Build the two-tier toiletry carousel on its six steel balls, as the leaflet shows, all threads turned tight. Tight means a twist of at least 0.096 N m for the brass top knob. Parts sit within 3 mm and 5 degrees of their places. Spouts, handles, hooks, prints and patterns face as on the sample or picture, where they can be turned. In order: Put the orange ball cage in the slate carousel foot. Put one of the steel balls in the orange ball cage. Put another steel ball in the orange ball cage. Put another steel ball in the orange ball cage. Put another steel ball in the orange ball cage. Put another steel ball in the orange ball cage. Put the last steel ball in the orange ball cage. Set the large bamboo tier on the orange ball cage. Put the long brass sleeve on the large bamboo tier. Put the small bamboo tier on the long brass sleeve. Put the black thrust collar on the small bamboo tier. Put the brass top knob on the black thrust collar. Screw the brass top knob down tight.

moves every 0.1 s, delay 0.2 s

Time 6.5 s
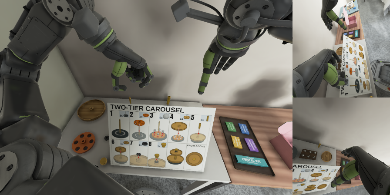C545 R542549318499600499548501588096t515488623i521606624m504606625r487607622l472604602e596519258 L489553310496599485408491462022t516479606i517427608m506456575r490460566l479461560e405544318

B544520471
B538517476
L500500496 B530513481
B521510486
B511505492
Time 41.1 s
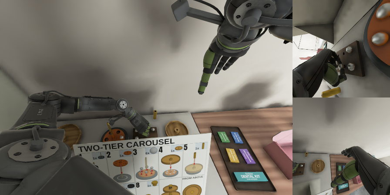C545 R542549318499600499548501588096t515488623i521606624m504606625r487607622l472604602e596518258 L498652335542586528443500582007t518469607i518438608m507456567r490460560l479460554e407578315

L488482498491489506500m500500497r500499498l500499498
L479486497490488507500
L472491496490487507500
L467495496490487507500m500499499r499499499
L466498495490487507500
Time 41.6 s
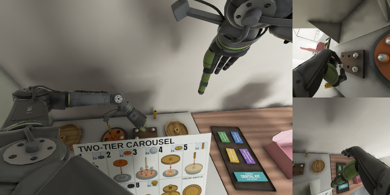C545 R542549318499600499548501588096t515488623i521606624m504606625r487607622l472604602e596518258 L491642334527594522429504570007t518469607i518438608m507456564r490459557l478459551e401571313

L466500496491487507500
L466501496491487507500
L465501495490487507500
L466502496490488508500
L471506497491488508500
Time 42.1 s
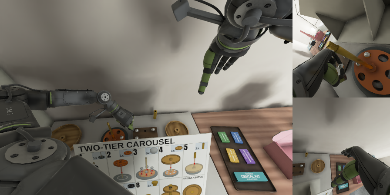C545 R542549318499600499548501588096t515488623i521606624m504606625r487607622l472604602e596519258 L471641332511599509413506550008t518469607i518438608m507455563r490458556l478459551e392563306

L478511497491488507500
L488512498493490505500
L496511500495494504500
hold
L501502499500499501500
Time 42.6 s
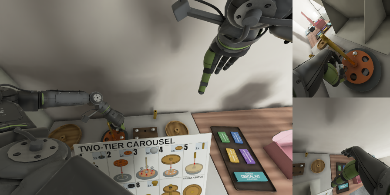C545 R542549318499600499548501588096t515488623i521606624m504606625r487607622l472604602e596519258 L459646331499600494405501530008t518469607i518438608m507455563r490458556l478459551e389560302

hold
L500500498
hold
hold
L500508499
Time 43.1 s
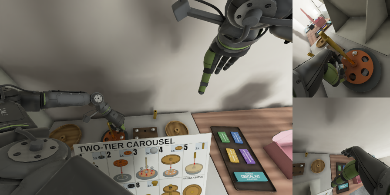C545 R542549318499600499548501588096t515488623i521606624m504606625r487607622l472604602e596519258 L459647331498600492404500529008t518469607i518438608m507455563r490458556l478459551e390561303

L501514499
L504512497500503500500
L508506495500506500500
L509501493500507500500
L510500490500508500500e505501506
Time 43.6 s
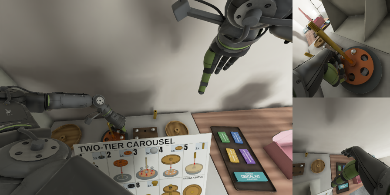C545 R542549318499600499548501588096t515488623i521606624m504606625r487607622l472604602e596519258 L460651331498600492405500530008t518469607i518438608m507455563r490458556l478459551e391563304

L510500489500508500500e505500506
L509501488500508500500
L507501486500508500500
L505501486500508500500
L504501486500508500500
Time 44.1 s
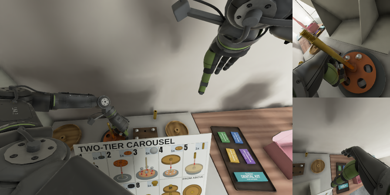C545 R542549318499600499548501588096t515488623i521606624m504606625r487607622l472604602e596519258 L464651327497600493410500543008t518470607i518438608m507455563r490458556l478459551e394565307

L502501488500507500500
L501501492
hold
hold
hold
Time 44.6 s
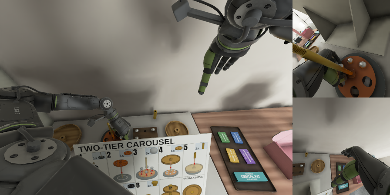C545 R542549318499600499548501588096t515488623i521606624m504606625r487607622l472604602e596519258 L465651321496600493416500554008t518469607i518438608m507455563r490458556l478459551e394566307

hold
hold
hold
hold
Lt499493496r500499499
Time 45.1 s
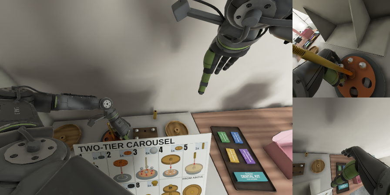C545 R542549318499600499548501588096t515488623i521606624m504606625r487607622l472604602e596519258 L465651321496600493416501554008t518469607i518438608m507455563r490458556l478459551e394566307

hold
hold
hold
hold
hold
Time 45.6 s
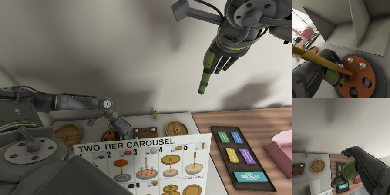C545 R542549318499600499548501588096t515488623i521606624m504606625r487607622l472604602e596519258 L465651321496600493416501554008t518469606i518438608m507455563r490457556l478459551e394566307

hold
hold
hold
hold
Lt500495497i501507497
